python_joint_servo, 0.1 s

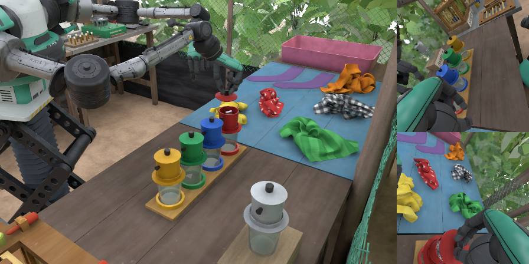R joints 75 10 -64 68 50 -69 24, 622 47 236, -1 1 -100, 89 46 -1, 7, tips 15 34 124, 24 56 125, 6 57 125, -10 43 56, -22 41 51. L joints 73 52 -67 85 109 -77 -63, 507 196 221, 0 0 -100, 0 100 0, 5, tips 15 -32 124, 15 -61 125, 6 -44 74, -10 -40 66, -21 -39 60. Torso joints 297. Base. Camera 610 -924 649, -7 86 -51, 100 7 -1
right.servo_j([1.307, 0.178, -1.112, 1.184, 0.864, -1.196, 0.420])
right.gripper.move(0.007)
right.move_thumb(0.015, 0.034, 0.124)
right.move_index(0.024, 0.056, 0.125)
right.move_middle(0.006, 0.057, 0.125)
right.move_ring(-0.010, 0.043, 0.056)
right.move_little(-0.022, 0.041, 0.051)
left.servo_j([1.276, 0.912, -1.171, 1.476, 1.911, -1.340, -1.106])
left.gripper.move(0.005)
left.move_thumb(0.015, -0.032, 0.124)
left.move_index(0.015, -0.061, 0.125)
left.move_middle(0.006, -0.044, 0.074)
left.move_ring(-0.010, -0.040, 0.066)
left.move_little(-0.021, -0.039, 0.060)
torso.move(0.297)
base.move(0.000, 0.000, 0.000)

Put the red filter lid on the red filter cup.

right.servo_j([1.284, 0.160, -1.115, 1.110, 0.871, -1.123, 0.345])
right.gripper.move(0.000)
right.move_thumb(0.015, 0.046, 0.120)
right.move_index(0.023, 0.051, 0.123)
right.move_middle(0.006, 0.051, 0.122)
right.move_ring(-0.010, 0.042, 0.056)
right.move_little(-0.021, 0.041, 0.051)
left.servo_j([1.276, 0.913, -1.171, 1.477, 1.911, -1.340, -1.105])
left.move_thumb(0.015, -0.033, 0.124)
left.move_index(0.015, -0.062, 0.125)
